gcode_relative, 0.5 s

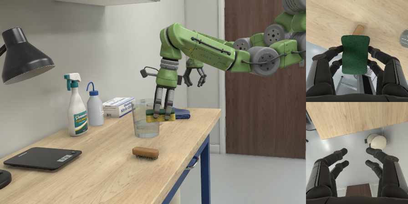R 603 -400 125, 0 0 -100, 99 -17 0, 45, tips 18 -31 146, 18 30 146, -18 30 147, -18 -30 146. L 525 422 156, 20 9 -98, 36 -93 -1, 52, tips 18 31 146, 18 -37 147, -18 -38 146, -18 26 147. Camera 150 1498 423, 34 -92 -20, -94 -34 -5

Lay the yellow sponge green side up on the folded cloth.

T1 G91 G1 X0.1 Y-0.4 Z-0.2 A0.0 B0.0 C0.0 S44.8
T2 G91 G1 X-10.6 Y-113.1 Z32.4 A-0.2 B-0.4 C-1.4 S37.1
